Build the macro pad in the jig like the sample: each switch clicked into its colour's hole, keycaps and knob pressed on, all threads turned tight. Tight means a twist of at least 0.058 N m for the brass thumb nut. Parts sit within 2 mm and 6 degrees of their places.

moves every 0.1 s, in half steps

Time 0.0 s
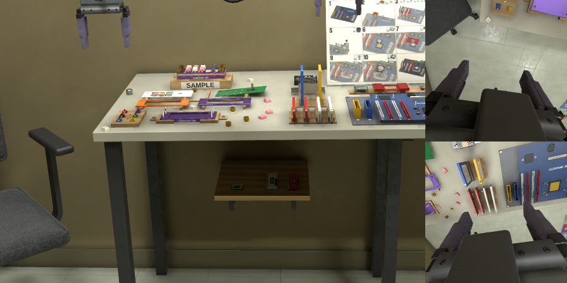C520 R580588715500600500599500490094e631547642 L432593675500600500599500490094e513551636

hold
B501500502
B503501508
B505502516
B508502524
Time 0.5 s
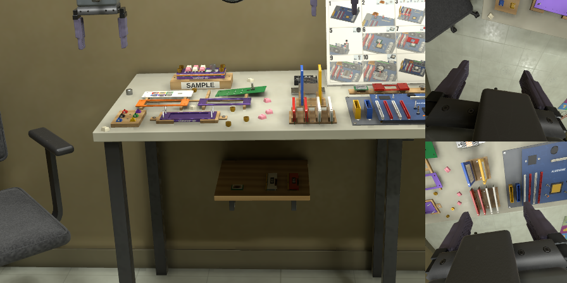C520 R576588717500600500600500493094e630547644 L429593671500600500600500493094e512551636

B511503531
B514504538
B516505545
B518505551
B520506557
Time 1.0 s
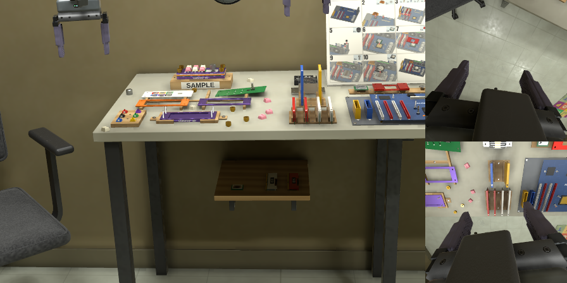C520 R560588722500600500600500508094e624547659 L422593655500600500600500508094e508551633

B522507562
B523507567
B525508571
B526508575
B527509577
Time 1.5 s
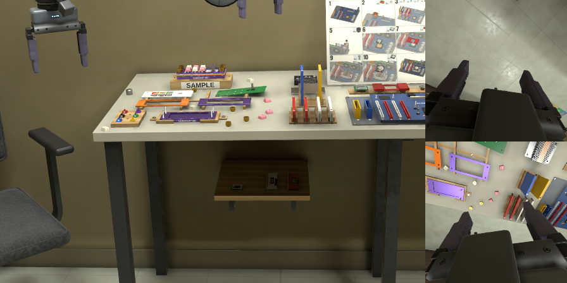C520 R526588726500600500593500537094e607547682 L413593622500600500593500537094e503551626

B527509579
B528509580
B528509580
B528509580
B527509579
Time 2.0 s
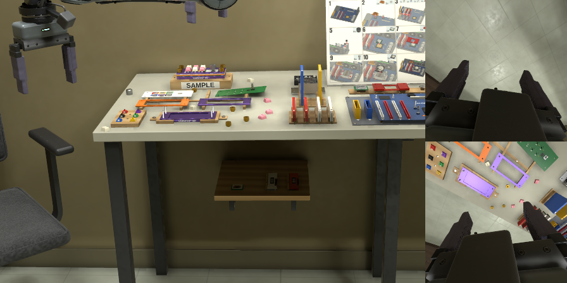C520 R490588719500600500577500564094e581547702 L415593584500600500577500564094e500551617

B527509577
B526509574
B525508571
B523507567
B522507563
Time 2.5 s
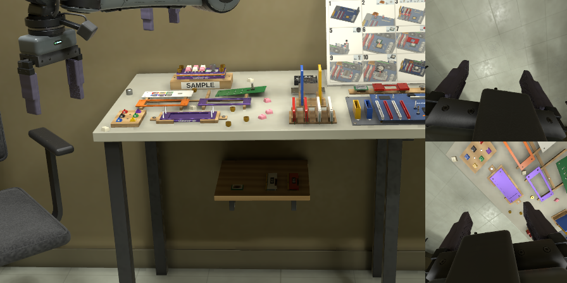C520 R462588703500600500557500582094e553547712 L427593553500600500557500582094e499551607

B520506558
B518505551
B516505545
B513504538
B511503531
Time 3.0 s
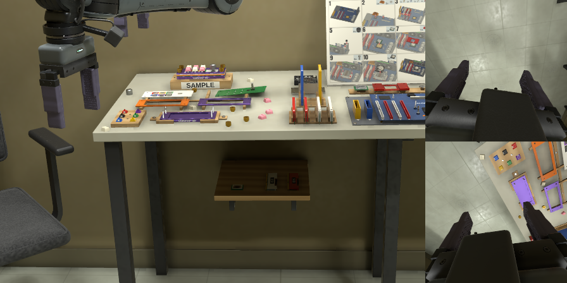C520 R447588690500600500542500591094e533547715 L437593537500600500542500591094e500551601

B508502524
B506502516
B503501508
hold
hold
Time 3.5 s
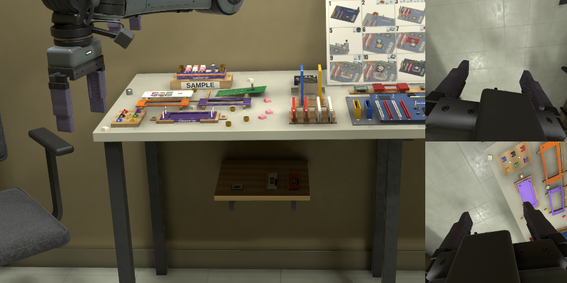C520 R443588685500600500537500593094e528547715 L442593532500600500537500593094e500551599

hold
R500508500e500510500 L500508500e500510500
R500524500e500524500 L500524500e500524500
R500540500e500536500 L500540500e500536500
R500550500e500540500 L500548500e500540502
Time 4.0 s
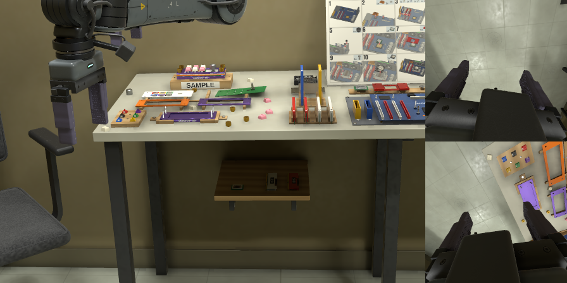C520 R443595685500600500537500593094e528552715 L442600532500600500537500593094e501555599

R500548500e500540500 L500548500e500540502
R500540500e500540500 L500542500e500540500
R500538500e500540500 L500540500e500540500
R500540500e500540500 L500540500e500540500
R500538500e500540500 L500536500e500540500
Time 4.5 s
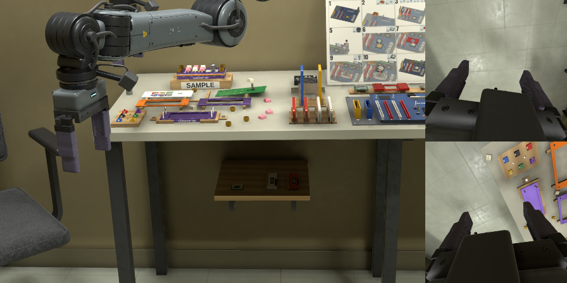C520 R443607685500600500537500593094e528563715 L442612532500600500537500593094e501566600

R500526500e498538498 L500524500e500540498
hold
hold
hold
hold
hold
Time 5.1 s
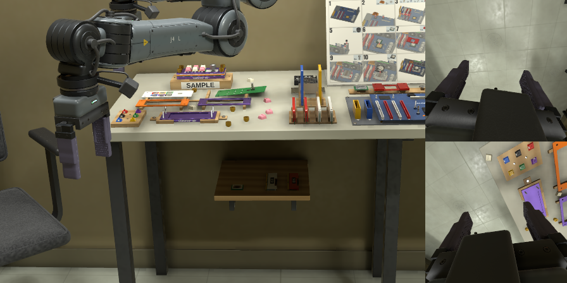C520 R443609685500600500537500593094e528568714 L442614532500600500537500593094e500571599

R506506521500500500477 L500502500
R513512546
R519516568
R521518582
R523520591
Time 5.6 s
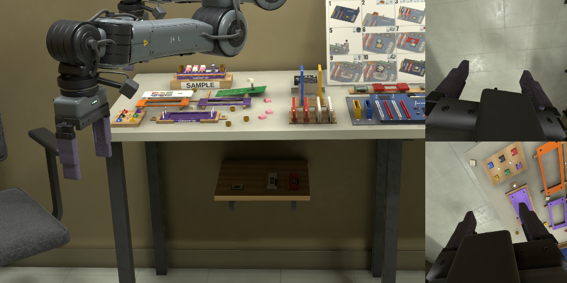C520 R447612699500600500537500593072e535570718 L442614532500600500537500593094e500571599

R524520595
R524520597
R526522597
R526522595
R526522597
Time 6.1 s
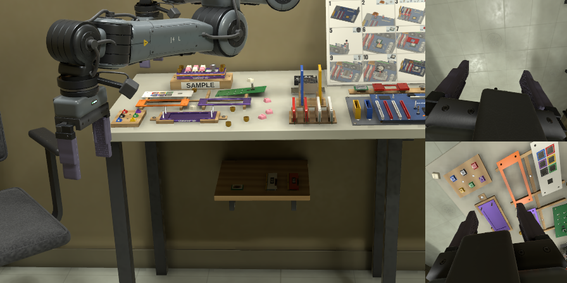C520 R454617723500600500537500593071e545572722 L442614532500600500537500593094e500571599

R524520597
R524520597
R524520595
R526520595
R526522597
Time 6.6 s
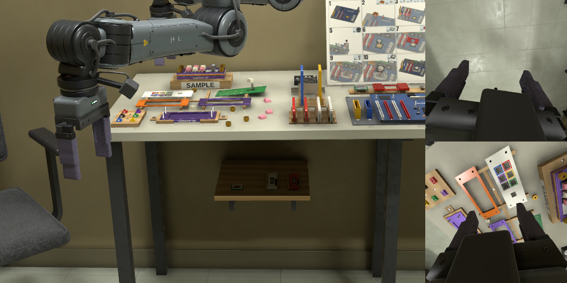C520 R462624753500600499537500593071e547572723 L442614532500600500537500593094e500571599

R524520597
R524520595
R523520591
R521518584
R520514576
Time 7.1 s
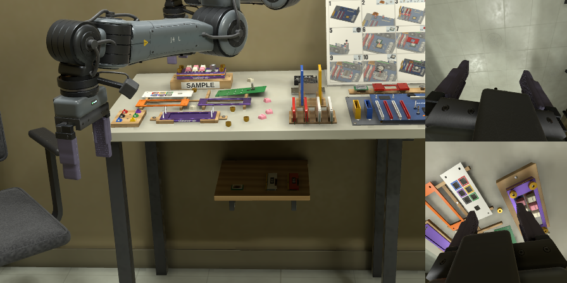C520 R469629779500600500537500593071e544571727 L442614532500600500537500593094e500571599

R516512564
R514512554
R512510545
R510508535
R505504517
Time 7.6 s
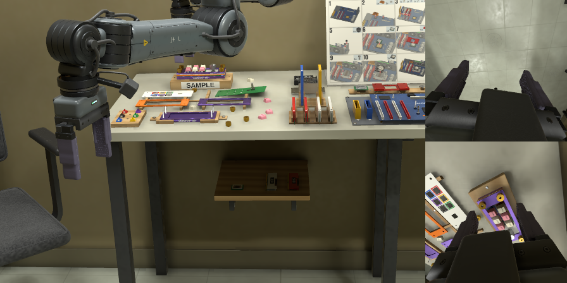C520 R474632793500600500537500593071e541571733 L442614532500600500537500593094e500571599

hold
hold
hold
hold
R498500500
hold
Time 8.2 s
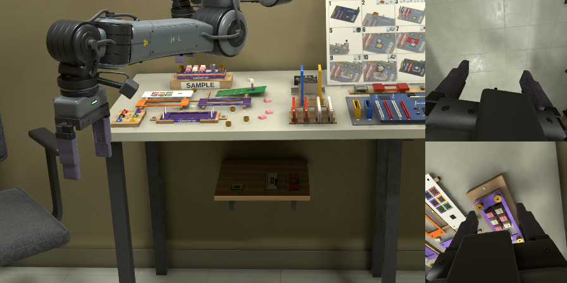C520 R474633794500600500537500593071e541571734 L442614532500600500537500593094e500571599

hold
hold
R513490492
R527482479500498498500
R546486463499494496500
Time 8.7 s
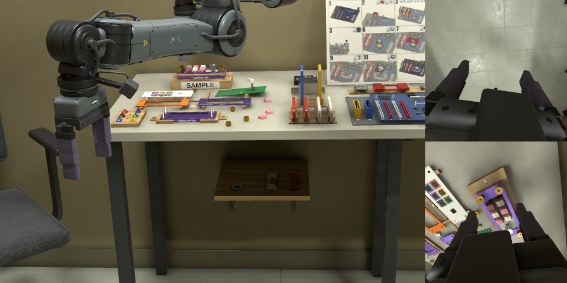C520 R477630790501600500536500593071e543571731 L442614532500600500537500593094e500571599

R561494454499492496500
R571500446499492494500
R577500443499492494500
R577500443499492494500
R577502445499490494500
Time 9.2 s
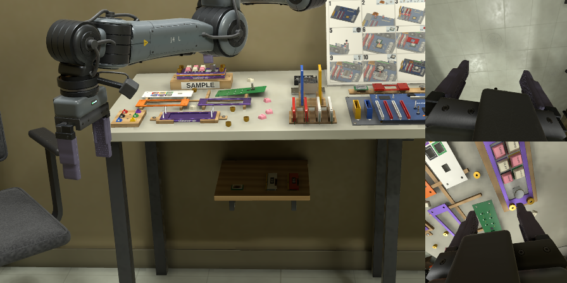C520 R497629775506600500528499596071e559571716 L442614532500600500537500593094e500571599

R573502446499490494500
R569504447499492494500
R561514454499494494500
R550526464499494496500
R533536478500494498500
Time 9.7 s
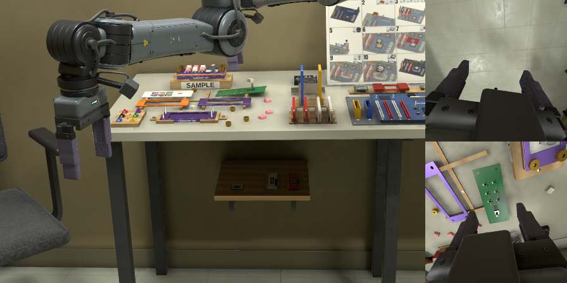C520 R514634762510599500521498598071e576567706 L442614532500600500537500593094e500571599

R518542487500496498500
R507540495500498498500
R502532500
R498516502
R498504500
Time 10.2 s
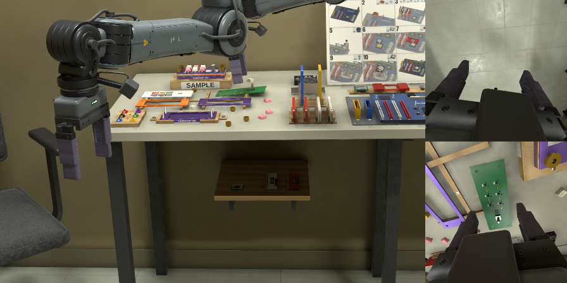C520 R516642761511599500519498598071e580566709 L442614532500600500537500593094e500571599

hold
hold
R500514498
R500526498498500500500
R500528500
R500524500
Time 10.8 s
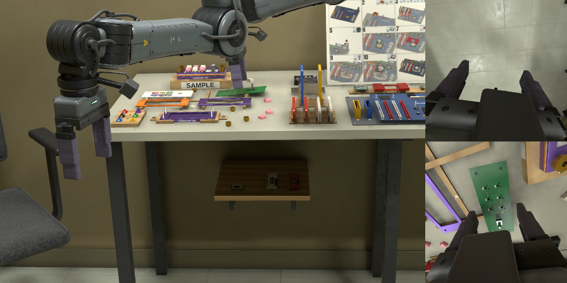C520 R515646761511599499519499598071e579567710 L442614532500600500537500593094e500571599

R500520500
R502520500
R500518500
R500514500
hold
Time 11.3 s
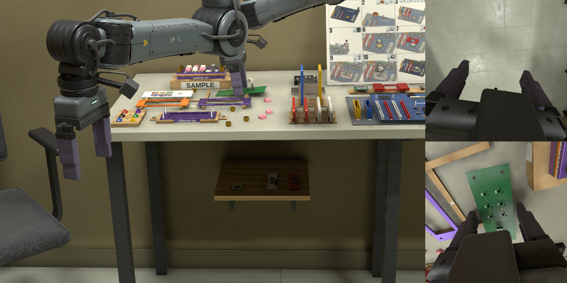C520 R515651761511599499519499598071e579567712 L442614532500600500537500593094e500571599

R500502500
hold
hold
R500500500500500500483
hold
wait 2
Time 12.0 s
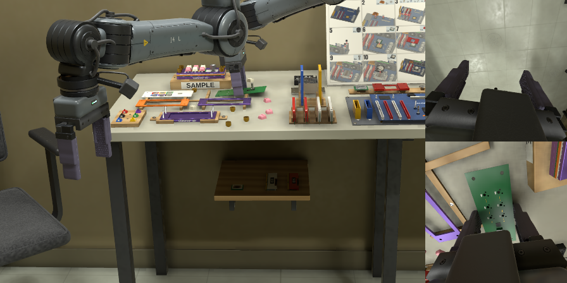C520 R515652761511599499519499598060e579567713 L442614532500600500537500593094e500571599

hold
hold
R500500500500500500493
R500500500500500500504
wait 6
R500496500
R500492500
R500486500
R500480500
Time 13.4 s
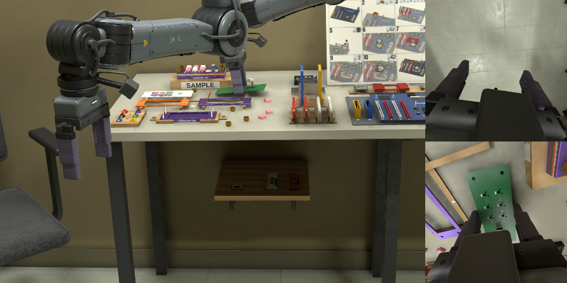C520 R515649761511599499519499598060e579567712 L442614532500600500537500593094e500571599

R500462500
R497444496
R486442478500498500500
R472452456500498502500
R456472437500498502500
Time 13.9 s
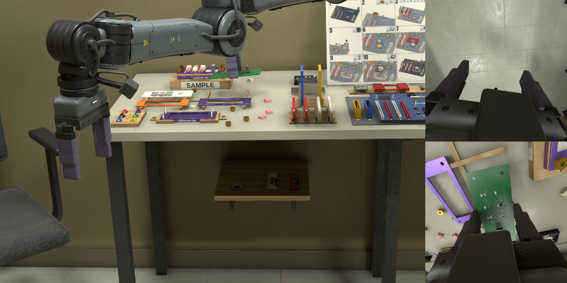C520 R512637756510600499519499598060e580566707 L442614532500600500537500593094e500571599

R445490423501496504500
R440498415499496506500
R442502415499496506500
R442502415499496504500
R442500415499496504500
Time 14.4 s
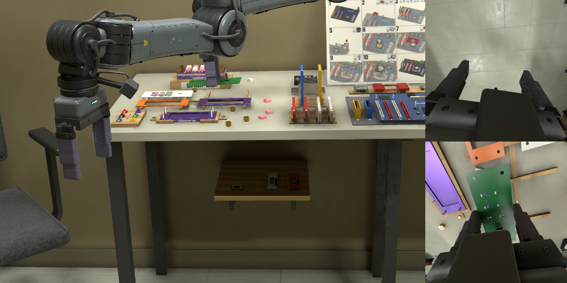C520 R494636731506600500515499599060e580567718 L442614532500600500537500593094e501571599

R442500415499496506500
R444502419499496506500
R448502426499496504500
R456506435499496504500
R467520451
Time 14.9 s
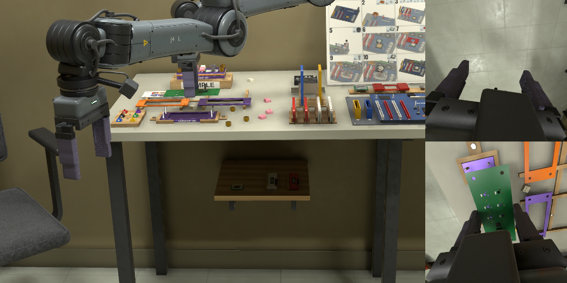C520 R480637711501600501511499599060e569570725 L442614532500600500537500593094e501571599

R478532467498498502500
R489534484
R497532494
R500520500
hold
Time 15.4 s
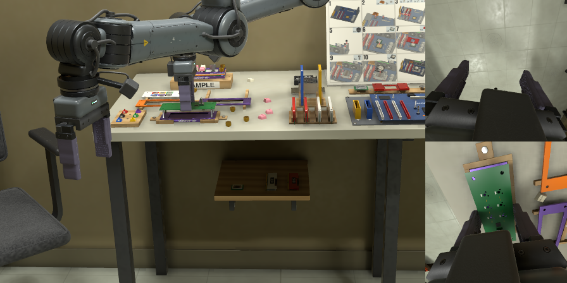C520 R477645708501600500510500599060e564571726 L442614532500600500537500593094e501571599

hold
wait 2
R500502500
R500504500
R500508500
R500510500
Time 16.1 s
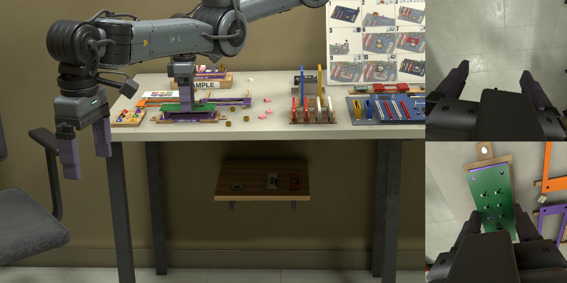C520 R477646708501600500510500599060e564571726 L442614532500600500537500593094e500571599

R500510500
R500510500
R500510502
R500510500
R500510500
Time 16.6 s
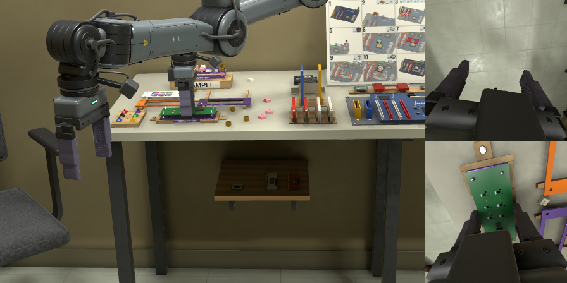C520 R477648708501600500510500599060e563571726 L442614532500600500537500593094e500571599

R500510500
R500510500
R500510500
hold
R500500500
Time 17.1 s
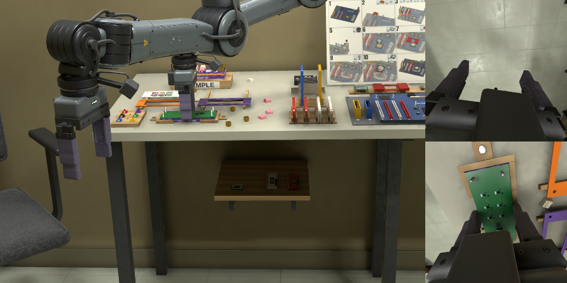C520 R477651708501600500510500599060e562571726 L442614532500600500537500593094e500571599

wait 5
R500500500500500500510
R500500500500500500508
hold
hold
hold
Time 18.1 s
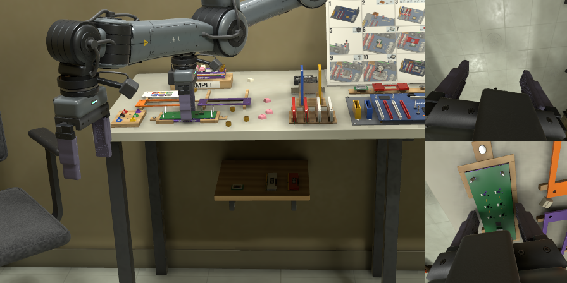C520 R477650708501600500510500599068e562571726 L442614532500600500537500593094e500571599

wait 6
R502500500
hold
hold
hold
R500476500500500500503
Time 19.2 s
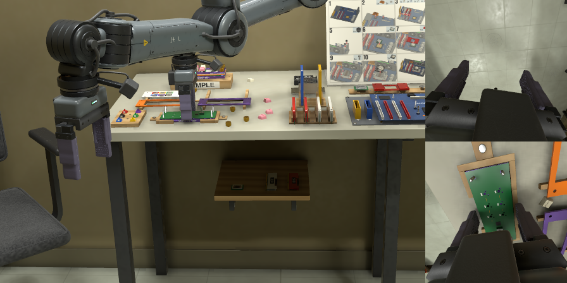C520 R478650708501600500510500599068e563571726 L442614532500600500537500593094e500571599

R497454505
R486448523
R471454544
R457472563
R447490577
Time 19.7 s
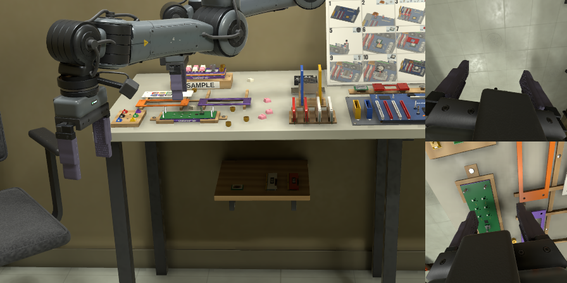C520 R471639719500600500510500599071e561572724 L442614532500600500537500593094e500571599

R449498576
R456500569
R462502560502500502500
R466504549
R476508537
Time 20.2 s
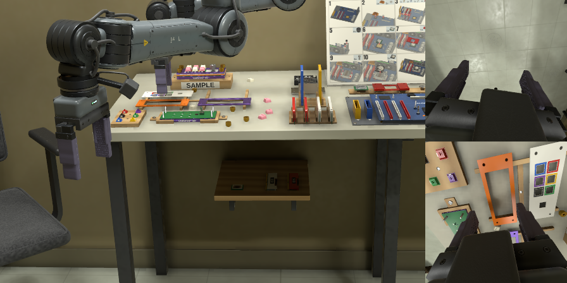C520 R460640736500600500510500599071e549572724 L442614532500600500537500593094e500571599

R484510525
R492508514
hold
hold
hold
R500514500
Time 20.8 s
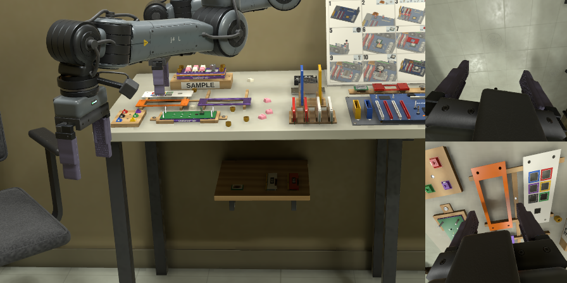C520 R458641739500600501510499599071e547572726 L442614532500600500537500593094e500571599

R498526500
R498528500
R500526498498500500500
R500522498
R500520500
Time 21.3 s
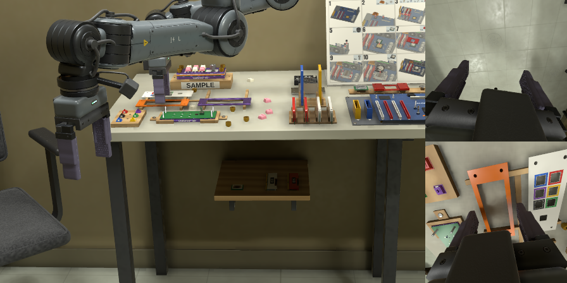C520 R458648739500600500510500599071e545572727 L442614532500600500537500593094e500571599

R500518500
R500514500
R500508500
hold
hold
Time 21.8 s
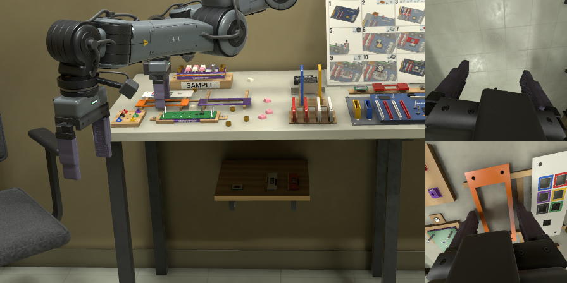C520 R458651739500600500510500599071e544572727 L442614532500600500537500593094e500571599

R500500500500498500483
hold
hold
hold
hold
hold
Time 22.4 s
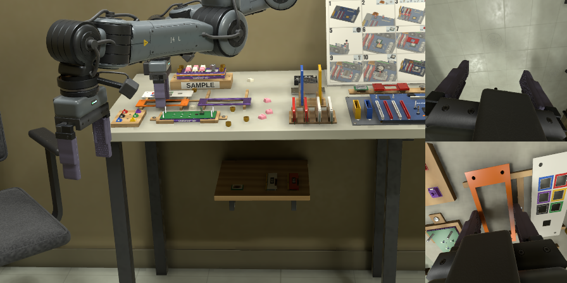C520 R458651739500600500509500600059e544572727 L442614532500600500537500593094e500571599

R500500500500502500494
hold
hold
R500496500
R500492500
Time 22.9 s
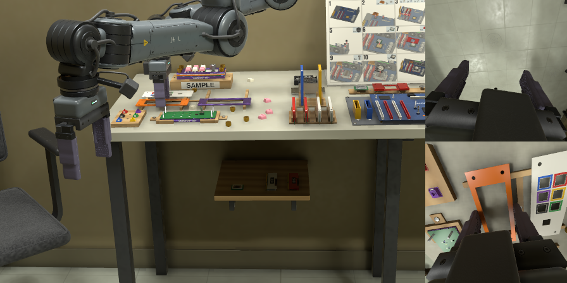C520 R458650739500600500510500599059e544572727 L442614532500600500537500593094e500571599

R500486500
R500480500
R503466495
R510454486
R527462460
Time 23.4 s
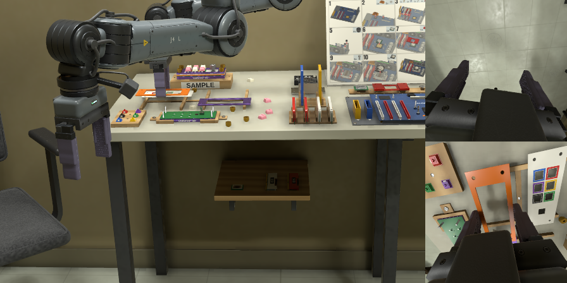C520 R460642736500600500510500599059e547572725 L442614532500600500537500593094e500571599

R545480433
R553494423
R551498424
R545500433
R539502438
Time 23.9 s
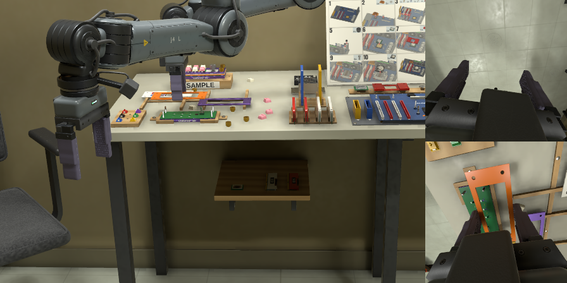C520 R472640718500600500510500599059e561572724 L442614532500600500537500593094e500571599

R535504447
R531506456
R518516474
R506524491
R500516498
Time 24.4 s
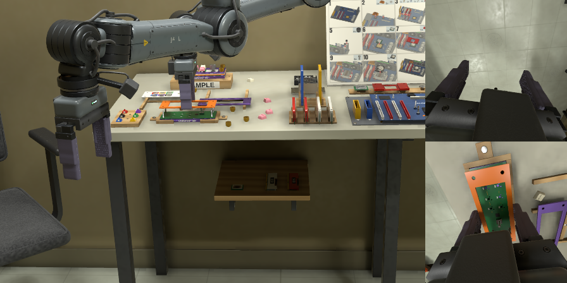C520 R478643708500600500510500599059e565571726 L442614532500600500537500593094e500571599

hold
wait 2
R498502500
R498506500
R500508500
R500510500
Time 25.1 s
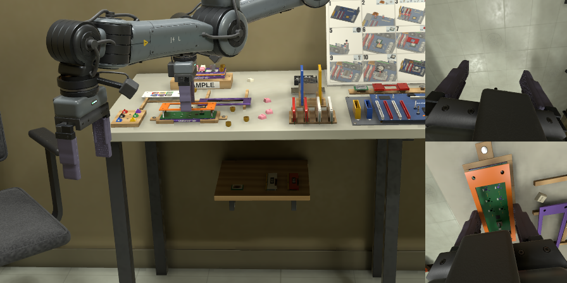C520 R478645708500600500510500599059e564571726 L442614532500600500537500593094e500571599

R500512500
R500510500
R500510500
R500512500
R500512500
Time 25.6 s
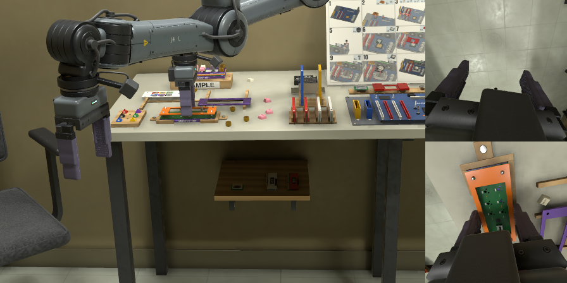C520 R478648708500600500510500599059e564571726 L442614532500600500537500593094e500571599

R500510500
R500510500
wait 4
R500504500
hold
R500506500498498500500
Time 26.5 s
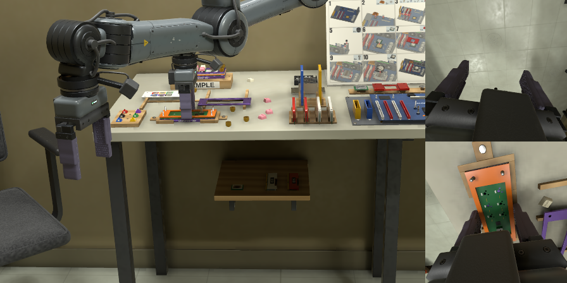C520 R478650708500600500510500599059e563571726 L442614532500600500537500593094e500571599

hold
R500500500500500500500
hold
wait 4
R500500500500500500510
R502500500500500500509
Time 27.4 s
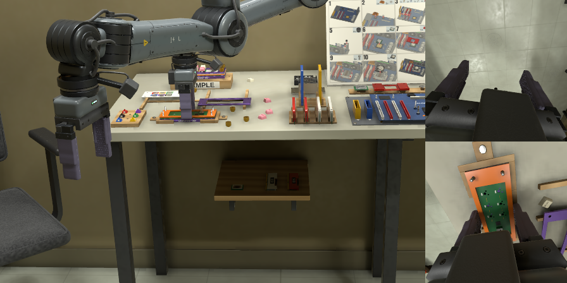C520 R477650708500600500510500599059e563571726 L442614532500600500537500593094e500571599

hold
hold
hold
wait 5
R498498500
hold
